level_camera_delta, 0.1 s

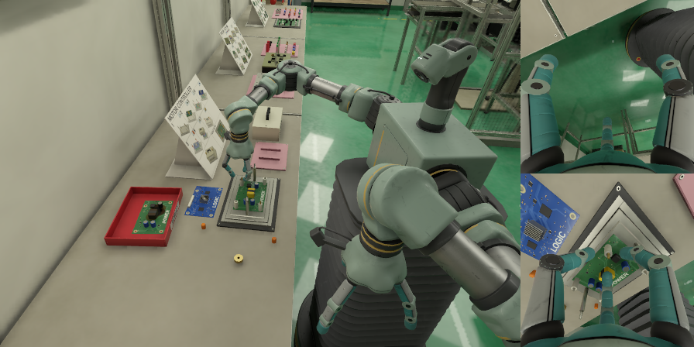R -60 737 960, 1 100 1, 100 -1 7, 42, tips 0 -29 146, 25 15 147, -25 15 146. L 176 512 316, 0 100 0, -5 0 100, 142, tips 0 82 147, 71 -41 147, -71 -41 147. Base. Camera 823, 1 61 79, 100 -1 0

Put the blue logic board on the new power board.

R487462494500517500501t500500500i500500500m500500500 L500500500 B500500500
